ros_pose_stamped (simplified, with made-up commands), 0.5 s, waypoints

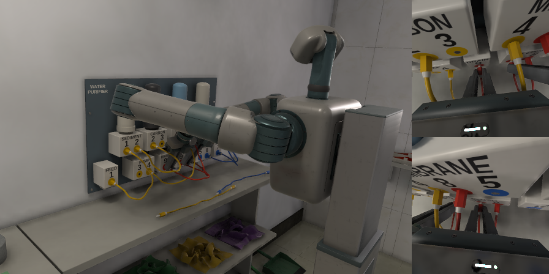R 636 -41 109, 37 38 -85, 0 -91 -40, 14. L 636 58 110, 48 -2 -88, -2 -100 0, 14. Camera -341 969 590, 63 -74 -25, -75 -66 6
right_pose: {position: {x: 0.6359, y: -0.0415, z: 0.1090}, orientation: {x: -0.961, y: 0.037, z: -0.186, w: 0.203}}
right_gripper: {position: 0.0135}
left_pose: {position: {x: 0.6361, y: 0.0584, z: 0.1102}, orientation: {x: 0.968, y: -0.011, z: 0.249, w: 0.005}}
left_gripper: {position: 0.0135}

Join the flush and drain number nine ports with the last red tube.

right_pose: {position: {x: 0.6644, y: -0.0440, z: 0.1105}, orientation: {x: -0.957, y: 0.040, z: -0.206, w: 0.202}}
right_gripper: {position: 0.0000}
left_pose: {position: {x: 0.6659, y: 0.0603, z: 0.1115}, orientation: {x: 0.960, y: -0.009, z: 0.278, w: 0.003}}
left_gripper: {position: 0.0000}
